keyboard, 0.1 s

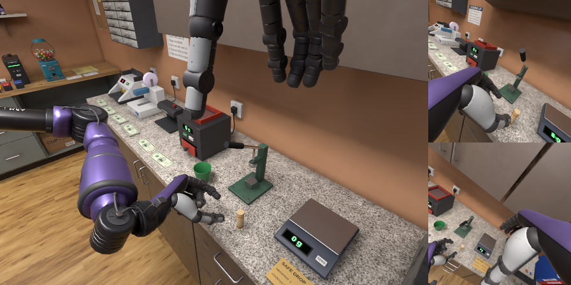R 48 118 334, 0 100 0, 77 0 64, 168, tips 26 -19 216, 37 182 218, 7 183 219, -22 184 213, -49 181 180. L -10 591 497, 81 58 11, 11 3 -99, 39, tips 26 -37 218, 26 -128 219, 11 -76 130, -17 -71 116, -37 -68 105. Camera 697, -2 56 83, 100 3 0

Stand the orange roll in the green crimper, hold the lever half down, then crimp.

L> d3 f11 s6 k1 q1 l1 x1
